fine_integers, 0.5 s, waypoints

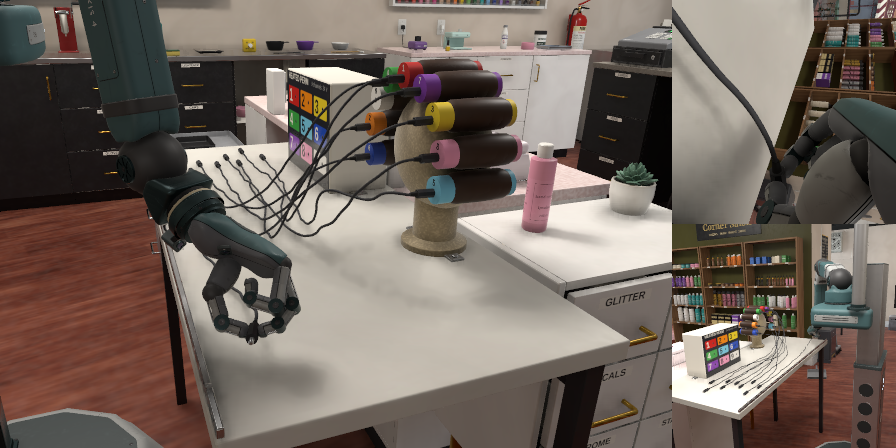R 363 -538 46, -18 -68 -71, 96 -28 3, 2, tips 19 33 108, 18 55 109, 7 44 62. Camera 254 -1036 370, 34 87 -36, 93 -36 2
36298,-53788,4557,20365,14996,-8108,220,1899,3260,10773,1845,5524,10932,679,4435,6215

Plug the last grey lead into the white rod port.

37272,-50909,14194,18089,17181,-9771,0,1797,4660,9772,2245,3825,9633,679,4535,6215
